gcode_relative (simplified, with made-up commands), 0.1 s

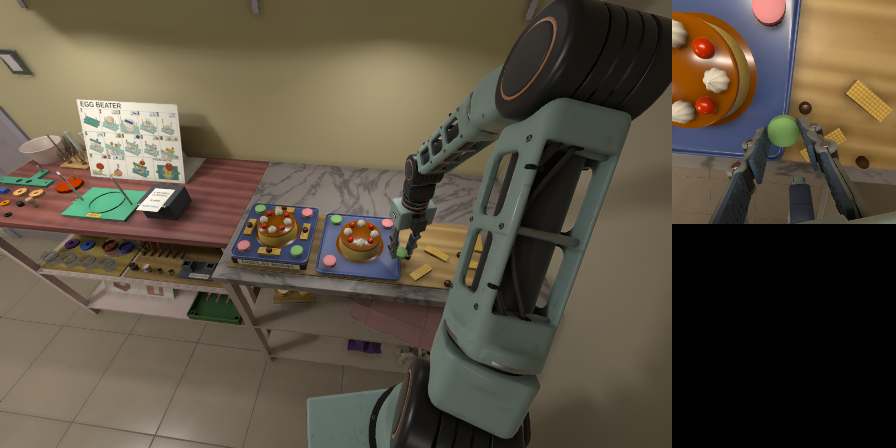R 464 -112 75, 0 0 -100, 15 -99 0, 40. Base. Camera 0 127 694, 69 -7 -72, -10 -99 0

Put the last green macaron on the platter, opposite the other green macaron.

G91 G1 X-5.0 Y9.0 Z-4.3 A-0.3 B0.0 C0.4 S39.8
